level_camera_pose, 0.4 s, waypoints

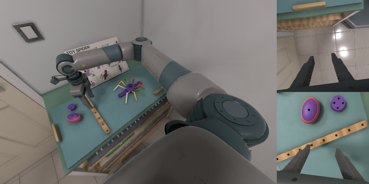R -290 489 348, 1 100 0, -17 0 99, 74. L -568 460 47, 1 100 0, 67 0 -74, 50. Base. Head -39 49. Camera 1388, 0 76 65, 100 0 0
R428622337501600500483500599074 L358615262501600500567500426050 B500500500 E500500

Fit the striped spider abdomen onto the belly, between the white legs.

R403625318500600500501500600074 E501500
